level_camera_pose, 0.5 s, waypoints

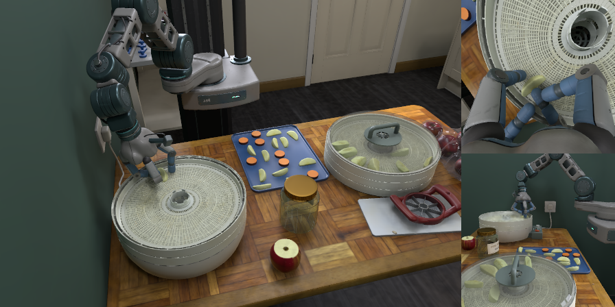R -240 643 761, 21 97 11, -86 24 -45, 20, tips 0 -44 160, 20 0 125, 0 -4 146, -20 0 125. Base. Camera 772, -3 60 80, 100 5 0
R440661440521597511414524455020t500500500i500500500m500500500r500500500 B500500500

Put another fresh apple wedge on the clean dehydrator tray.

R440659441522597512414525455022t500499497m500501500
